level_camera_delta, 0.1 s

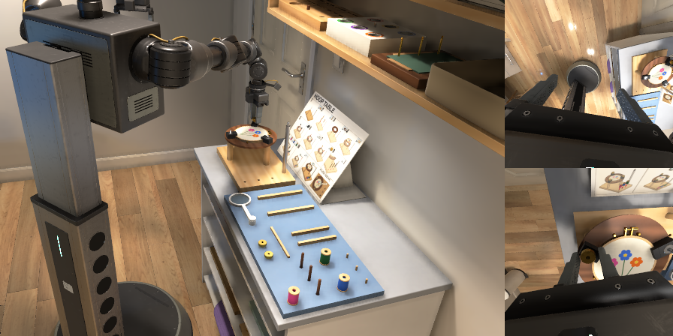R 50 767 1737, 0 100 0, 48 0 -87, 35. L -412 431 1725, 0 100 0, 99 0 -13, 110. Base. Camera 930, 2 50 87, 100 -5 0

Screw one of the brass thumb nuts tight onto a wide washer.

R500500501500477500505 L500500500 B500500500
